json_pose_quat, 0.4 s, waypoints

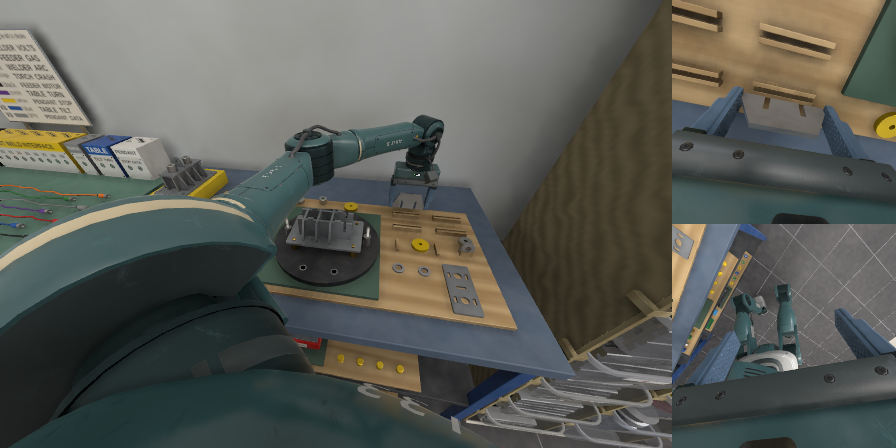R 303 -180 344, 0 0 -100, 0 -100 0, 110. L 605 338 59, 0 -1 -100, -64 77 0, 89. Base. Head 49 40. Camera 85 64 439, 50 58 -64, 76 -65 0
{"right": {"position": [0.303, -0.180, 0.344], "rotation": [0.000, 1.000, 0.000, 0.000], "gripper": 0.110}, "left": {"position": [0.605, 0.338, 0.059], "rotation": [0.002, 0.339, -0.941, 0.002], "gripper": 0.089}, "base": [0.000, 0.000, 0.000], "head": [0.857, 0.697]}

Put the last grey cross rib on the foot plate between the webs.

{"left": {"position": [0.547, 0.343, 0.087], "rotation": [0.006, 0.148, -0.989, -0.001], "gripper": 0.079}}
